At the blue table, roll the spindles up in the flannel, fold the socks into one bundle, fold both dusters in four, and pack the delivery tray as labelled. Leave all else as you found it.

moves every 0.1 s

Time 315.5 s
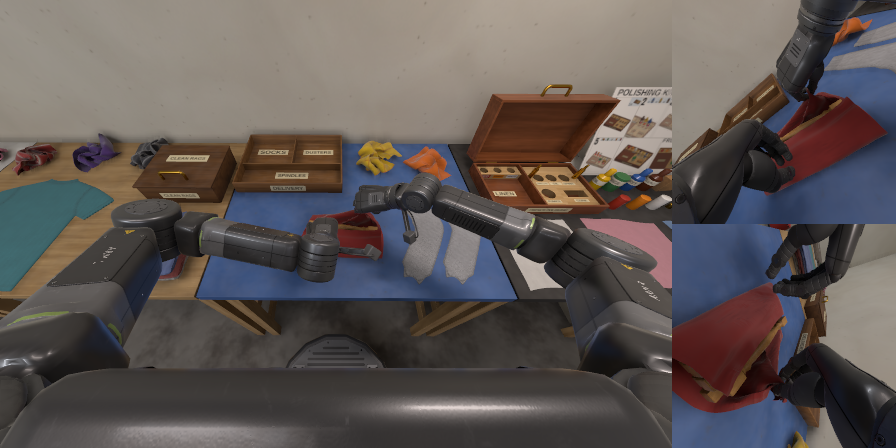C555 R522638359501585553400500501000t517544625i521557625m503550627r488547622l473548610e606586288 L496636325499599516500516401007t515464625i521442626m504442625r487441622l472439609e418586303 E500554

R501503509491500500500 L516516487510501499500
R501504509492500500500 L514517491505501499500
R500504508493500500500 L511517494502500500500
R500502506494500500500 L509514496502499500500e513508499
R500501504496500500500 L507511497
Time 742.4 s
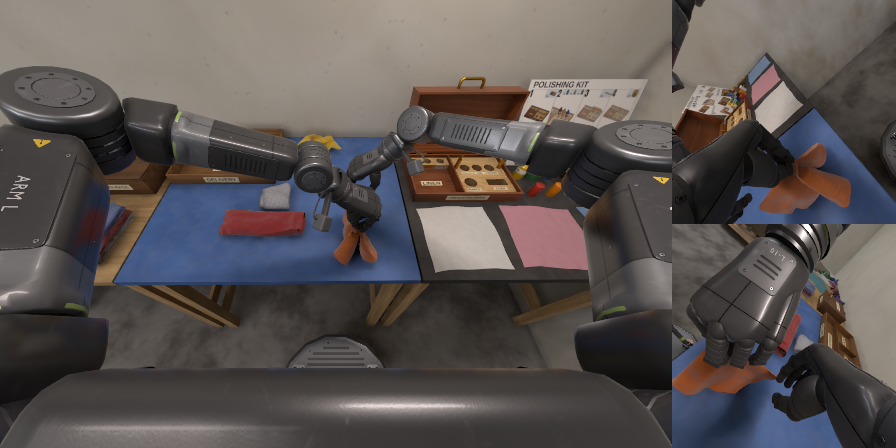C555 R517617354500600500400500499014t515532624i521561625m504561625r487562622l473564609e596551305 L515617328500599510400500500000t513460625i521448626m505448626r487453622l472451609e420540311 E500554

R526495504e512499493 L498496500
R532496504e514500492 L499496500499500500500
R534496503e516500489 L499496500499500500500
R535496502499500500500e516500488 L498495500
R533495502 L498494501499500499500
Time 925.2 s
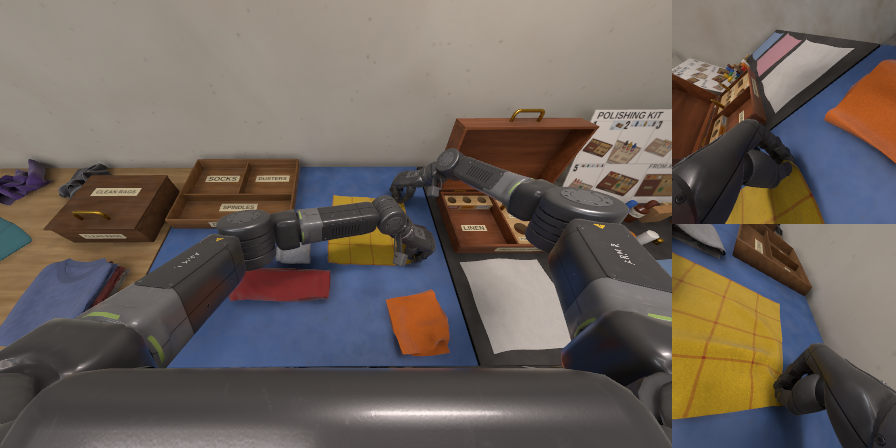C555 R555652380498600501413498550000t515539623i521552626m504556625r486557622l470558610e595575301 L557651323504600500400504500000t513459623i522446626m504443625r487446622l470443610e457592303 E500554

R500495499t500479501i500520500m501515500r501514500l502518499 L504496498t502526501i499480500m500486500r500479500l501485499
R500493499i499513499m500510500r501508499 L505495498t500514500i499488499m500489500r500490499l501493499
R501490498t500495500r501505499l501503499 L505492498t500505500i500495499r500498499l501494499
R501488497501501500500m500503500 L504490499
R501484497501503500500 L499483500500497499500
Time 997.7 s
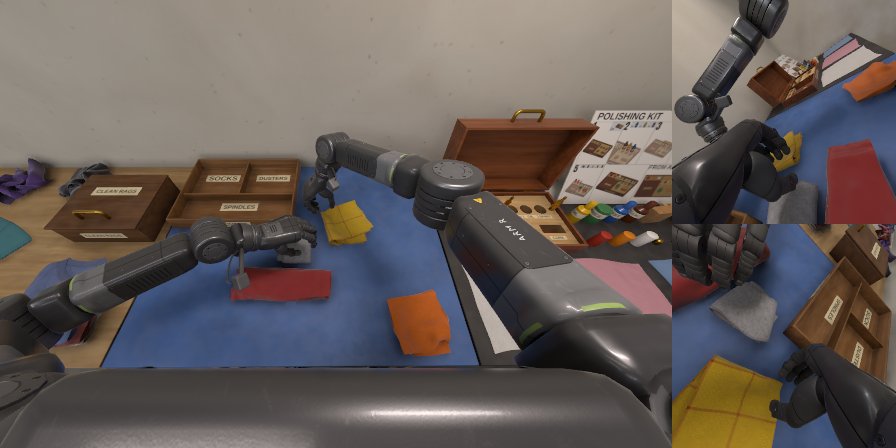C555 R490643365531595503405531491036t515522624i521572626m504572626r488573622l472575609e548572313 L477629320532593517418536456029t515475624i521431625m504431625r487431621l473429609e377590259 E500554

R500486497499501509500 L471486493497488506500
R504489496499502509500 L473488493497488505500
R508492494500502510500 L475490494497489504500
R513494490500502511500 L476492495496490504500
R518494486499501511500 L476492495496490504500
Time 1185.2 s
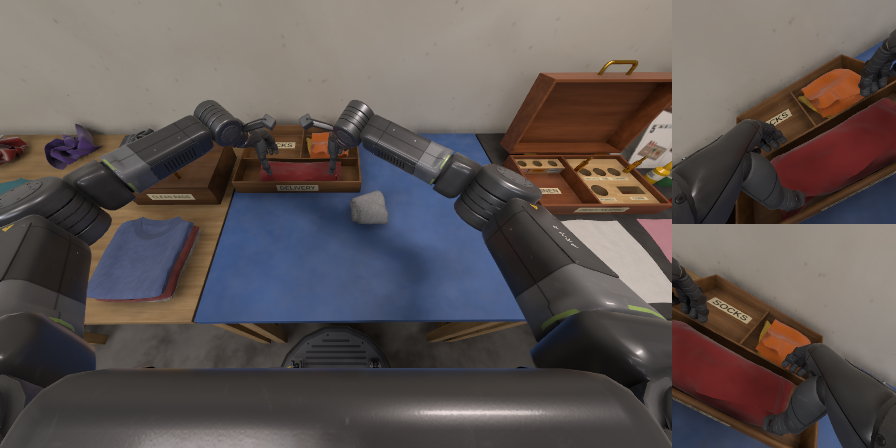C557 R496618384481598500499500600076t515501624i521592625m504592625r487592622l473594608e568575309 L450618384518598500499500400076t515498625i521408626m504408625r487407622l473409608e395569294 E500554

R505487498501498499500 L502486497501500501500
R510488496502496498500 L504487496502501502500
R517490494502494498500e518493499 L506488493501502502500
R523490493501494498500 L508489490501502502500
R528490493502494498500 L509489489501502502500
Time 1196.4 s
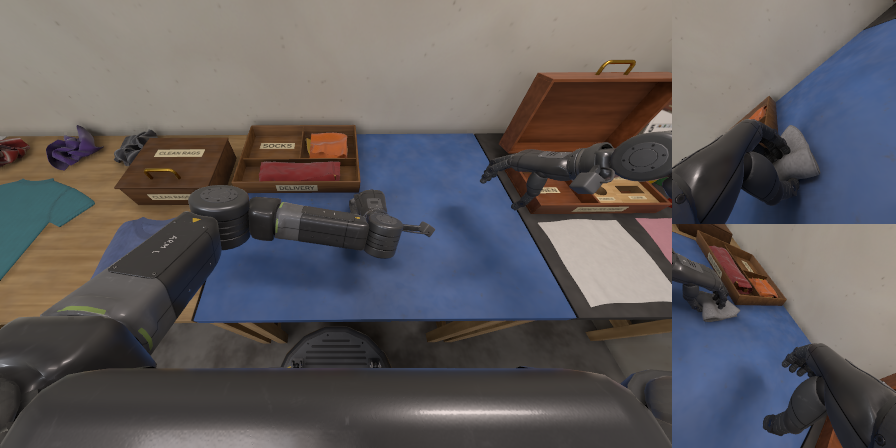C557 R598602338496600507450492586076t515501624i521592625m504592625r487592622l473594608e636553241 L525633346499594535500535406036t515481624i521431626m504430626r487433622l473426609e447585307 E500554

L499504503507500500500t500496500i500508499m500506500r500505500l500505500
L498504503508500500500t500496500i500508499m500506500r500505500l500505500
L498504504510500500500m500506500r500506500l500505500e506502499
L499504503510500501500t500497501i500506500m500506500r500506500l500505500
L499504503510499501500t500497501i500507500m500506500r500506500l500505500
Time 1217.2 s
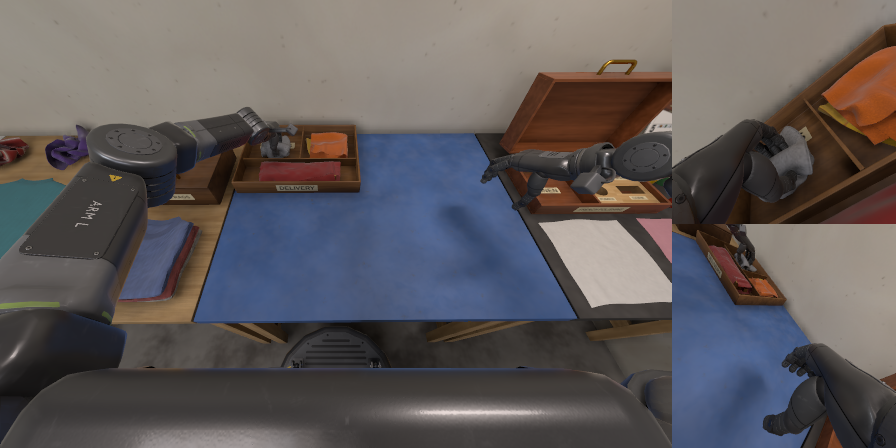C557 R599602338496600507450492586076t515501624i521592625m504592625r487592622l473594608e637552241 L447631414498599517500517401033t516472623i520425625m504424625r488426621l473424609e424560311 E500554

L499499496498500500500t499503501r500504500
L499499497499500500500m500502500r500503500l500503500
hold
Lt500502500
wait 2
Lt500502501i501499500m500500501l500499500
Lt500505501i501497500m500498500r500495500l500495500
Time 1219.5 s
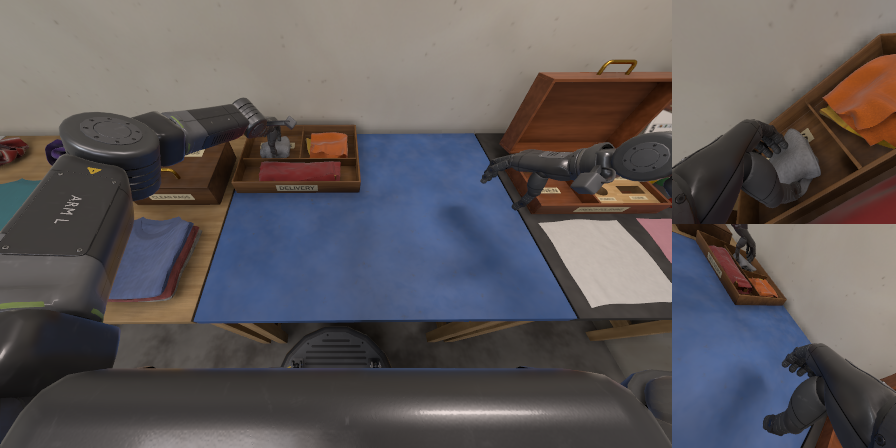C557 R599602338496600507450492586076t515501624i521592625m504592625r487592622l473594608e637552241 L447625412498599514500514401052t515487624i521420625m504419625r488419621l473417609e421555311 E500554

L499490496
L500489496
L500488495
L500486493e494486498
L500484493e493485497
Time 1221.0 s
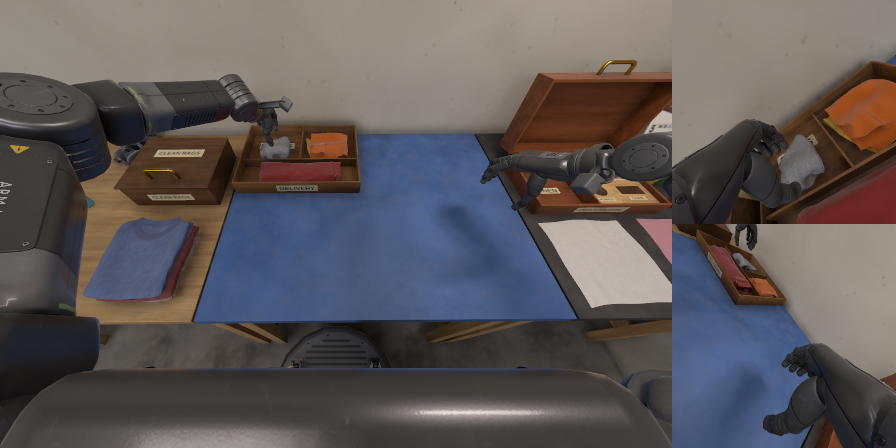C557 R599603338496600507450492586076t515501624i521592625m504593625r487593622l473594608e637552240 L449610403500599513500513401053t515487624i521419625m504419625r488419621l473417609e411541307 E500554

R498494495t500488499i500513499m500513500r500513500l499510495 L498483468501502500500t500513500i500487500m500487500r500487500l500491499
R498495495t500489499m500512500 L498485467500502500500t500517500i500485500m500483500r500484500l500489497e478483485
R499496496500501500500r500507500l499508496 L498486469500502499500t500515500i500483499m500482500r500486500l500488495e479484484
R499496496 L498487470499502499500t500513499i500487499m500487500r500487500e480487484
R499495496 L498488470499502500500l500493496e481490484
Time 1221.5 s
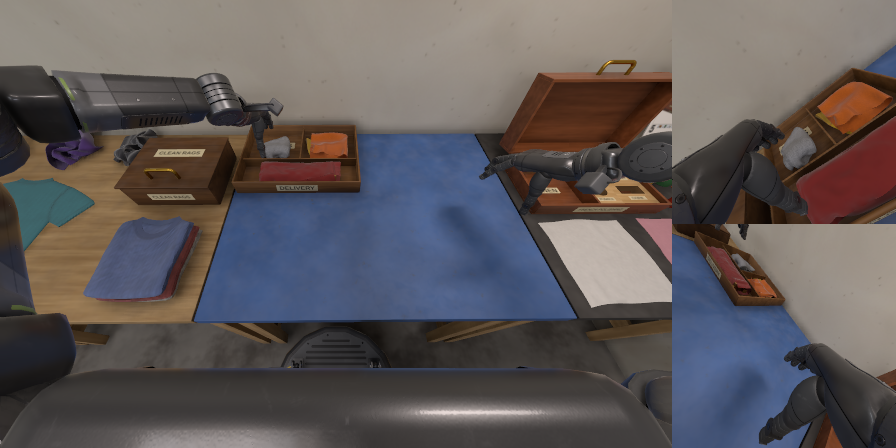C557 R599601336496600507452492587096t515488623i521605624m504606625r487607622l472603603e637551239 L448602388501599514496514401096t515508624i521396625m504396626r487398622l473401605e399532298 E500554

R498495496501501500500 L497489469500502500500t500504499l499495497e480490482
R498495495 L497491468500502500500
R498495495 L497491468500502500500l499496498
R498495495500501500500 L497494469499502500500
R499495496 L497495469499502500500
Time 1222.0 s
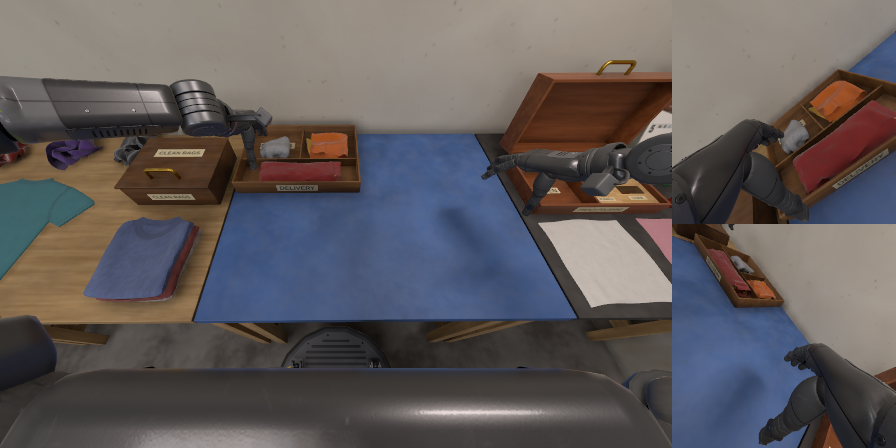C557 R598599335496600508453491588096t515488623i521605624m504607625r487607622l472604602e637550237 L447597371501599514493515401096t515512623i521396625m504394626r487394622l472397603e388529289 E500554

R499495496500501499500 L497495469499503500500
R499495496500501500500 L497495469499503500500e485497482
R498495496500502500500 L497495469498502500500e486496482
R498495496 L497496469498502500500
R499495496 L496497469499503500500e482510480
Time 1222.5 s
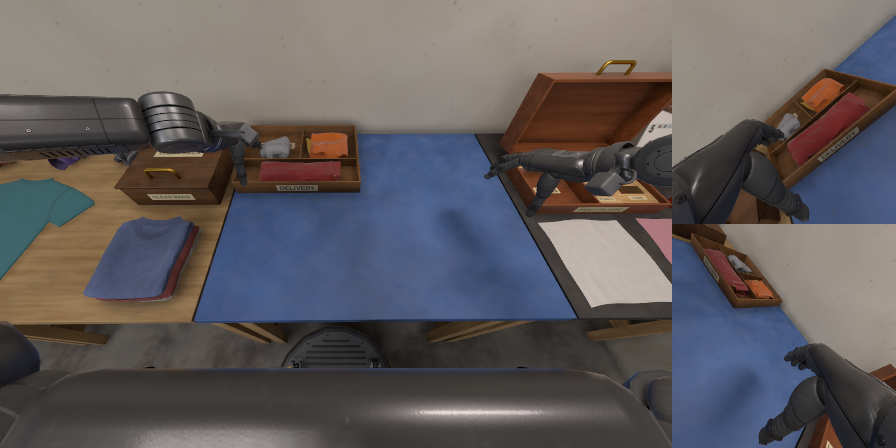C557 R598597333496600508455491589096t515488623i521605624m504607625r487607622l472604602e637549235 L446595355502599513489513401096t515512623i521396625m504394626r487394622l472395602e380529279 E500554

R499495496500501500500 L495497469499503500500e482512479
R498495495 L495498469499502500500
R498495495500501500500 L496498469499502500500
R499495496500502500500 L496498469499503500500
R499495496 L496499471
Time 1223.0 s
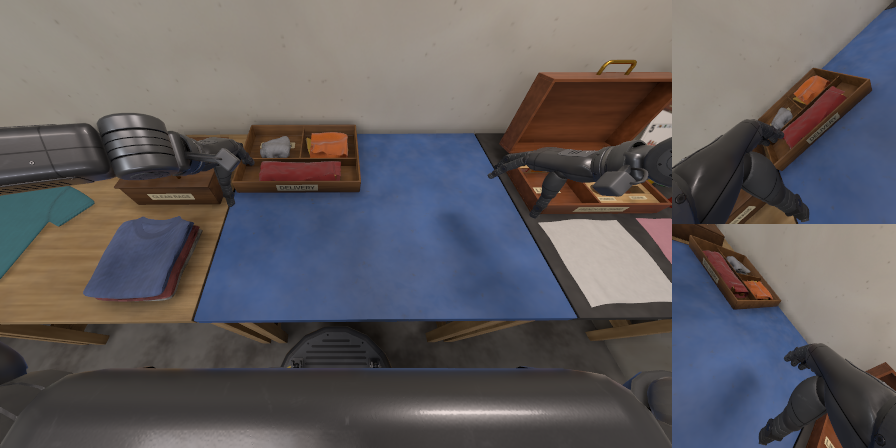C557 R598594330496600508457491590096t515488623i521605624m504607625r487607622l472604602e637548233 L444594338502599512484512402096t515512623i521396625m504394626r487394622l472395602e372534268 E500554

L498499482499501500500
L499499494
hold
hold
hold
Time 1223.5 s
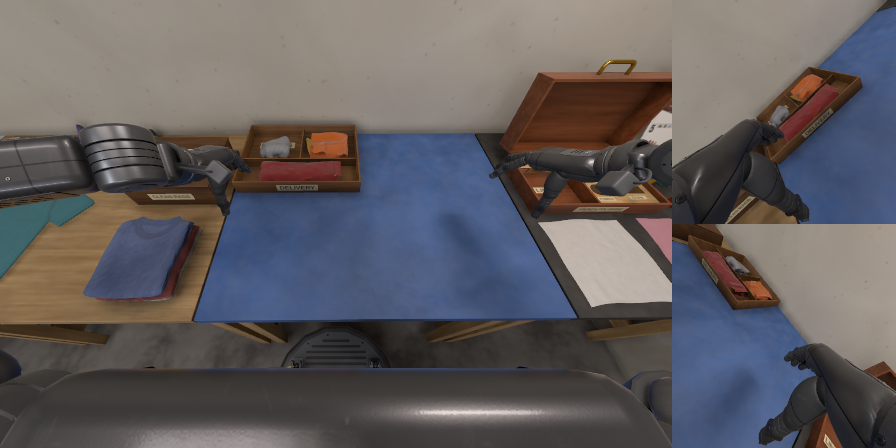C557 R598594330496600508458491590096t515488623i521605624m504607625r487607622l472604602e637547232 L444594333502599511483511402096t515512623i521396625m504394626r487393622l472395602e370535265 E500554

hold
hold
R499500501 L499500501
hold
hold
hold
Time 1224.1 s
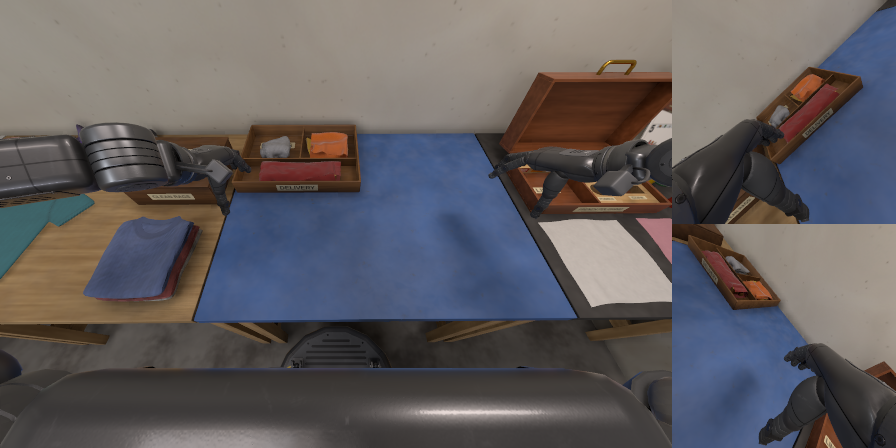C557 R598594330496600508458491590096t515488623i521605624m504607625r487607622l472604602e637548232 L444594333502599511483511402096t515512623i521396625m504394626r487394622l472395602e370535265 E500554

hold
hold
hold
hold
hold
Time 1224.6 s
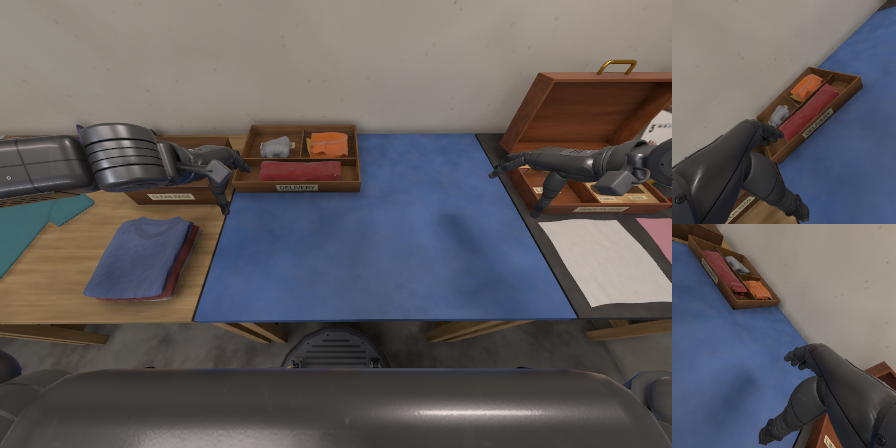C557 R598594330496600508458491590096t515488623i521605624m504607625r487607622l472604602e637548232 L444594333502599511483511402096t515512623i521396625m504394626r487394622l472395602e370535265 E500554

hold
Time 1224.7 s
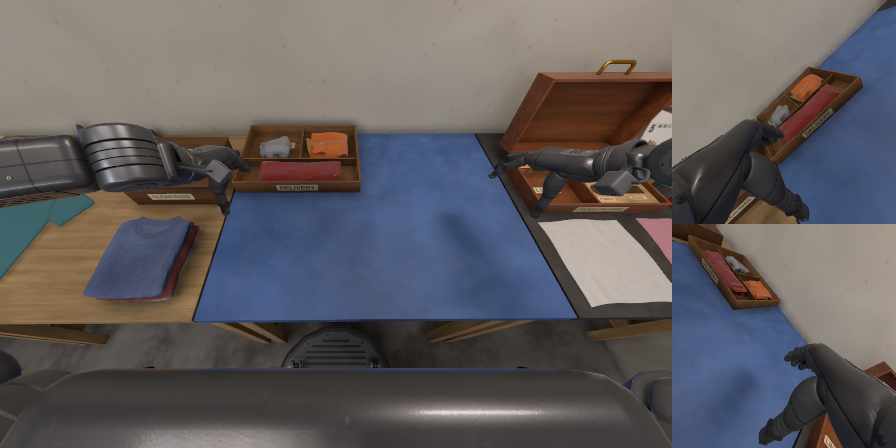C557 R598594330496600508458491590096t515488623i521605624m504607625r487607622l472604602e637548232 L444594333502599511483511402096t515512623i521396625m504394626r487394622l472395602e370535265 E500554

hold
hold
hold
hold
hold
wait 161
done
